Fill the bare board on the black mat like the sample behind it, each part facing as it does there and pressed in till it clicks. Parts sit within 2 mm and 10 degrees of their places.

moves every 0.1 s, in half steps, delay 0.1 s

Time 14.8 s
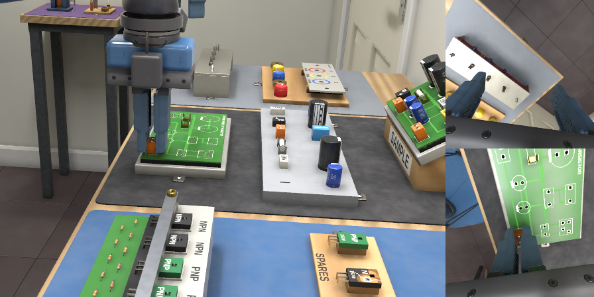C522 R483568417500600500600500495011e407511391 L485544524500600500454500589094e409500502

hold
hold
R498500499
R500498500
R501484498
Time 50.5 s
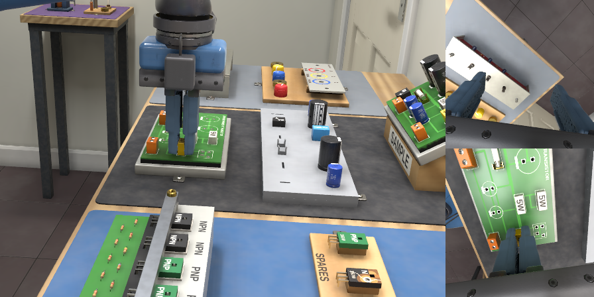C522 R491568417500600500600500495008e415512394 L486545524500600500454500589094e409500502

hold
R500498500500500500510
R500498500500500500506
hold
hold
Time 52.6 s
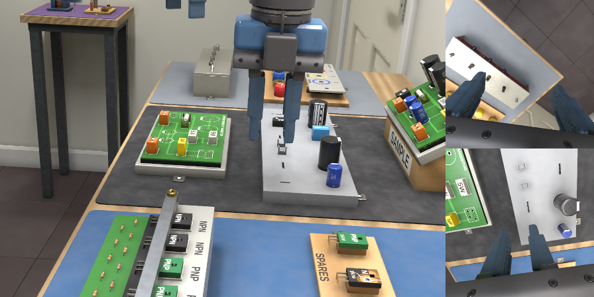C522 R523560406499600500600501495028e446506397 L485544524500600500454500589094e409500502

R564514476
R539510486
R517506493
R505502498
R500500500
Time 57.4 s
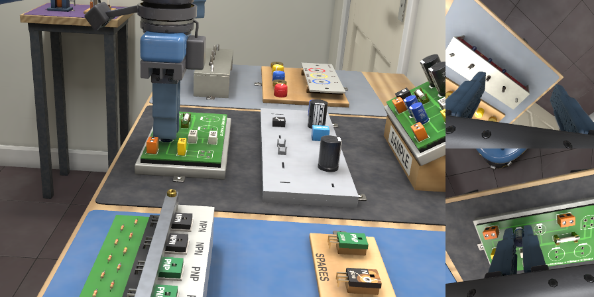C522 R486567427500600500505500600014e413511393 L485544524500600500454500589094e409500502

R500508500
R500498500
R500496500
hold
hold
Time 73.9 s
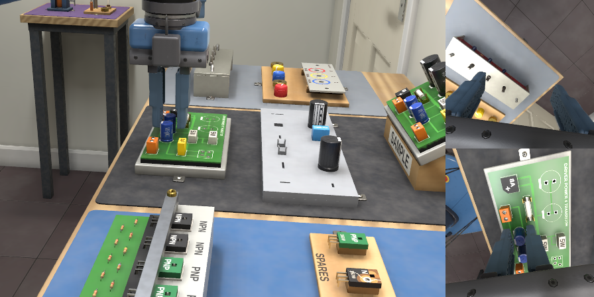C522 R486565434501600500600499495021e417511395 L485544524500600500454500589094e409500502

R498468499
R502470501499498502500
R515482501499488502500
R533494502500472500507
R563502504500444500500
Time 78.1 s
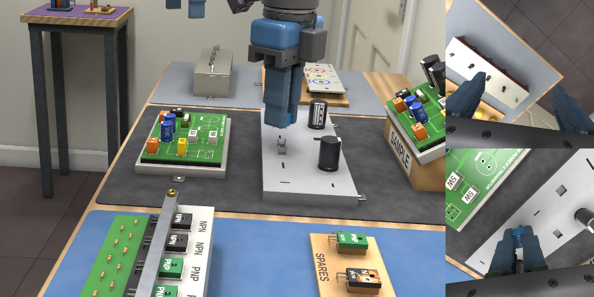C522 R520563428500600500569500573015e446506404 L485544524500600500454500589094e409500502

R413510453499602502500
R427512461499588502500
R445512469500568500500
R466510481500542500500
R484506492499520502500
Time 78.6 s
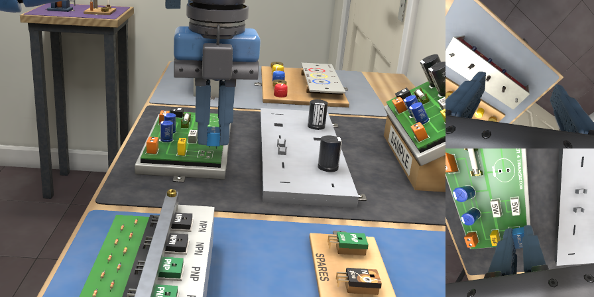C522 R499565417500600500600500498015e422511396 L485544524500600500454500589094e409500502

R494502498
hold
R500500500500500500500
hold
hold
R500506500
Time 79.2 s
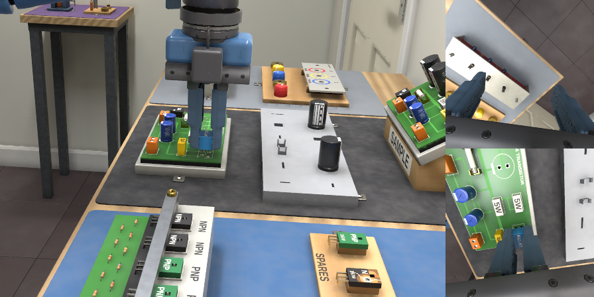C522 R499566416500600500600500495015e422511396 L485544524500600500454500589094e409500502

R500512500
R500514500
R500514500
R500520500501500498500
R498528499
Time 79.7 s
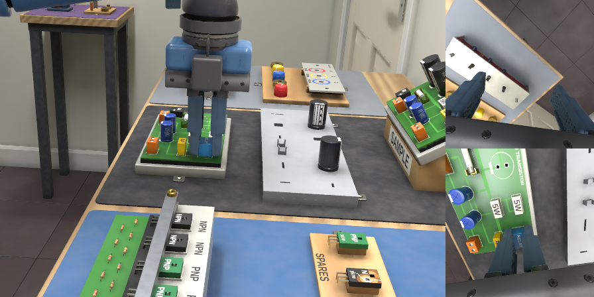C522 R499568416500600500600500495015e422511396 L485544524500600500454500589094e409500502

R498516499
R500502500
R500498500
hold
hold
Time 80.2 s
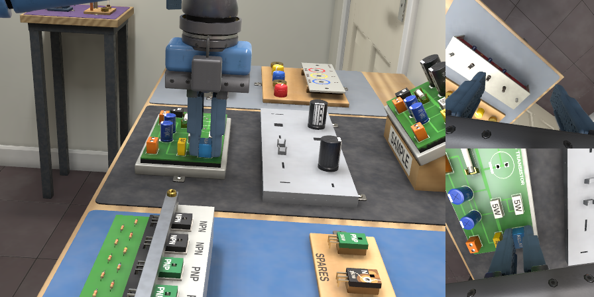C522 R499568416500600500600500495015e421511396 L486545524500600500454500589094e410500502

hold
R500498500500500500510
R500498500500500500506
hold
hold
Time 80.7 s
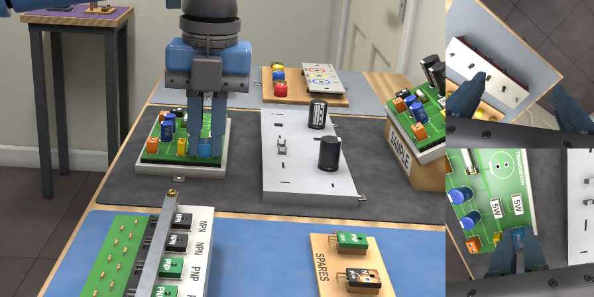C522 R499568416500600500600500495023e422511396 L485544524500600500454500589094e409500502

R498496499
R500476500
R503456499
R515448499
R533452497500500500516
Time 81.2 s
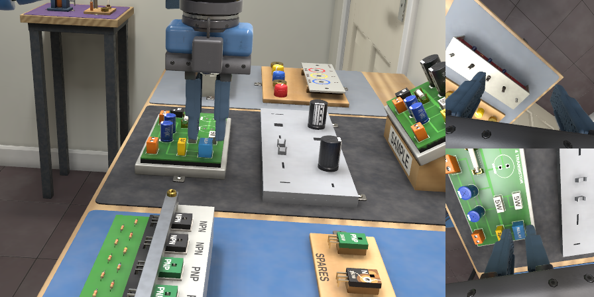C522 R499562416500600500600500495021e422511396 L485544524500600500454500589094e409500502

R562470495
R590492492
R608502490
R612506492
R596510492
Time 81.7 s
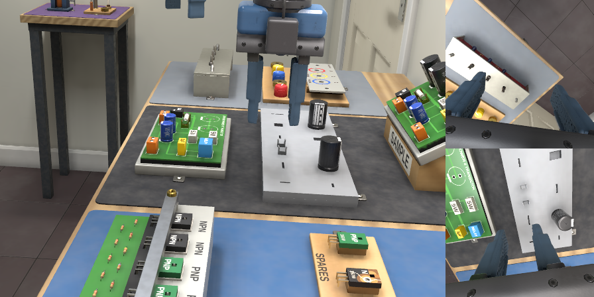C522 R521557414500600500600500495037e441508399 L485544524500600500454500589094e409500502

R573512492
R543510494
R520506499
R506504500
hold
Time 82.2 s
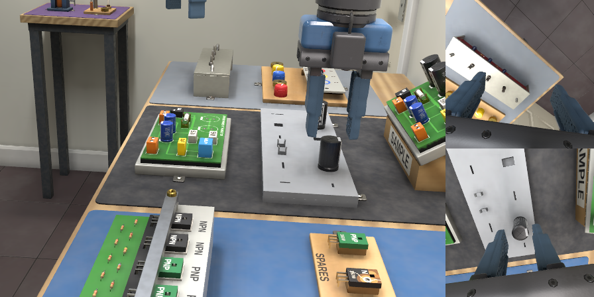C522 R536560413500600500600500495037e457502401 L485544524500600500454500589094e409500502

hold
R500514500
R500528500
R497528501
R497520501
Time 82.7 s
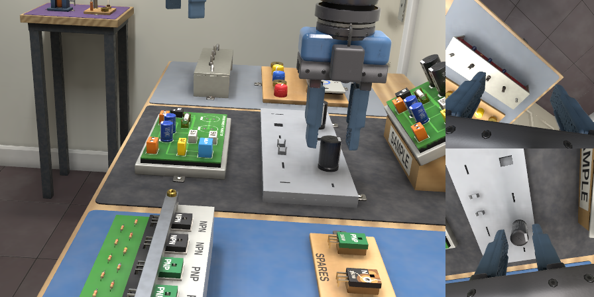C522 R536564413500600500600500495037e457502401 L485544524500600500454500589094e409500502

R500510500
R500502500
hold
R498500499500500500463
hold
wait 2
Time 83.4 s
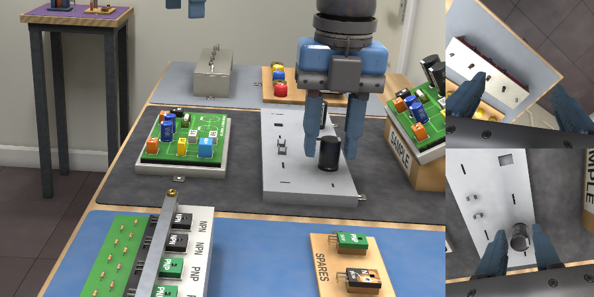C522 R536566413500600500600500495037e457502401 L485544524500600500454500589094e409500502

hold
hold
hold
hold
R500492500
R499482502500498500500
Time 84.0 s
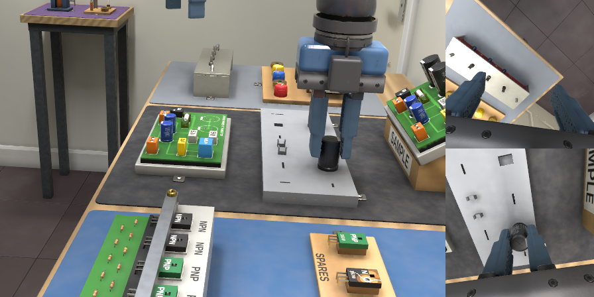C522 R536565413500600500600500495024e457502401 L485544524500600500454500589094e409500502

R494474504500488500500
R488472510500472500500
R477474522500446500500
R468480531500422500500
R461490537499406502500
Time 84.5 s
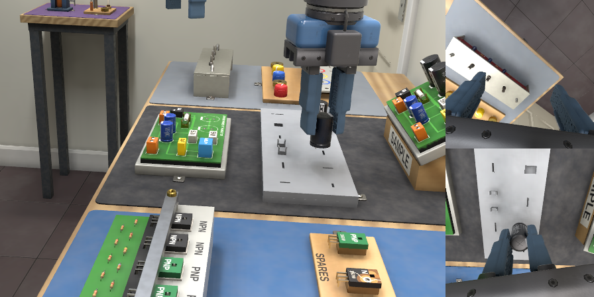C522 R531559418501600500594499535024e452504402 L485544524500600500454500589094e409500502

R460498541499398502500
R459500543500396500500
R457500542502396501500
R458500540502396501500
R458500540500394500500
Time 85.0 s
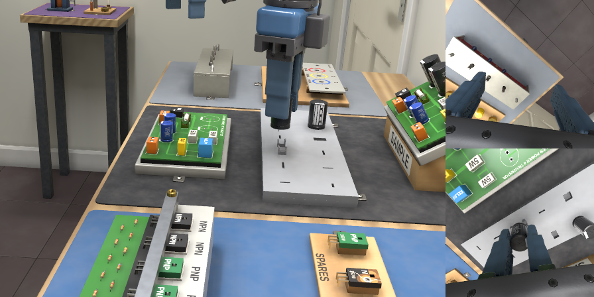C522 R521558428500600500532500595024e446506404 L485544524500600500454500589094e409500502

R457500542500394500500
R457502542499394502500
R458506540499396502500
R460508541500396500500
R460508541500396500500
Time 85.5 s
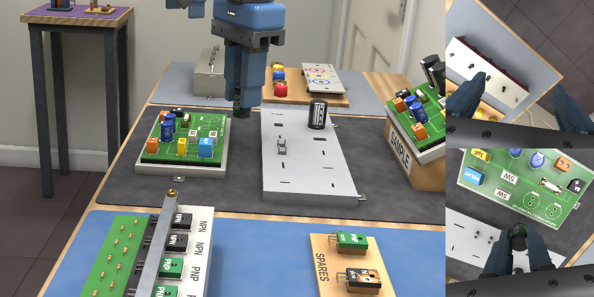C522 R509559439500600500437500577024e438508405 L485544524500600500454500589094e409500502

R460508539500400500500
R467506533502416501500
R474506525502436501500
R484506515500460500500
R491504507500480500500
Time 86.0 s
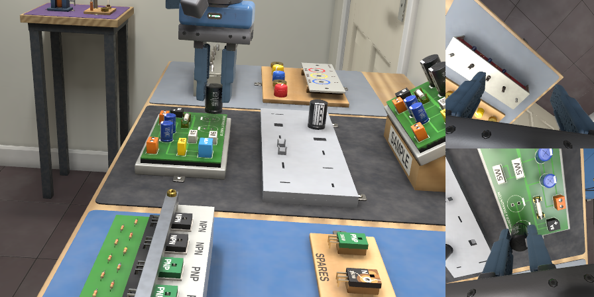C522 R500561448500600500401500510024e433509405 L485544524500600500454500589094e409500502

hold
hold
hold
R501506498
R501512498
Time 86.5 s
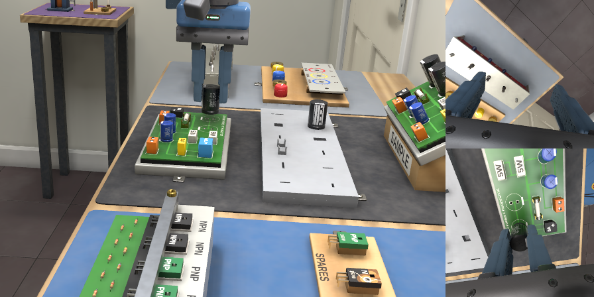C522 R499562449500600500400500505024e433509405 L485544524500600500454500589094e409500502

R500514500
R500514500
R500520500
R500528500
R500516500
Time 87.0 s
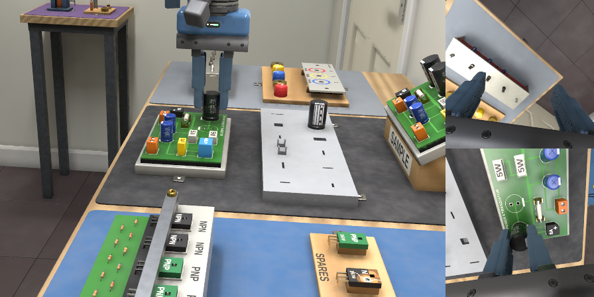C522 R500564449500600500400500505024e433509405 L485544524500600500454500589094e409500502

R500502500
R500498500
hold
hold
hold
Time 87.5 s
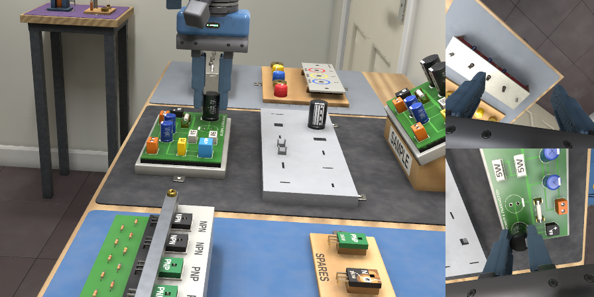C522 R500564449500600500400500505024e433510405 L485544524500600500454500589094e409500503

R500498500500500500510
R500498500500500500506
hold
hold
hold
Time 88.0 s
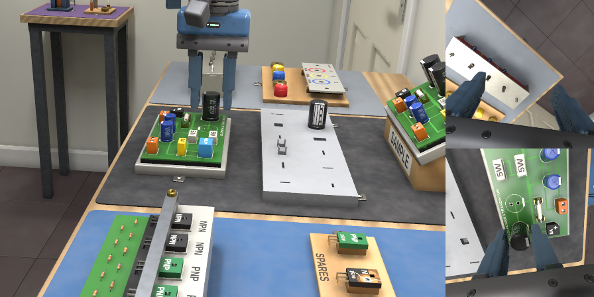C522 R500564449500600500400500505034e433509405 L485544524500600500454500589094e409500502

hold
R500496500
R500484500
R500472500
R500466500
